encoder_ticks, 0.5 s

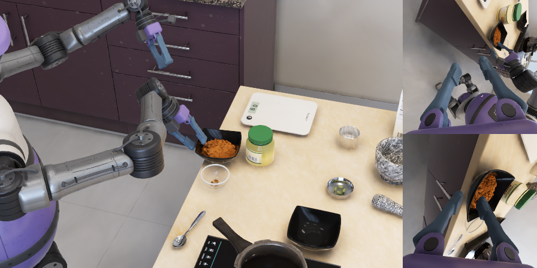R joints 89 6 -100 74 -123 91 18, 615 -65 48, 48 -36 -80, 64 -49 60, 30. L joints 69 30 -36 60 -91 93 32, 648 225 153, 12 -68 -73, 12 -72 69, 38. Torso joints 140. Camera 25 -1398 1326, 31 69 -65, 90 -44 -4
3062,2117,915,2894,643,3088,2254,30,2834,2387,1637,2726,1014,3111,2407,38,140

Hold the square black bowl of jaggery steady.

3093,2223,981,3006,750,3163,2264,30,2829,2379,1633,2736,1010,3102,2418,38,140
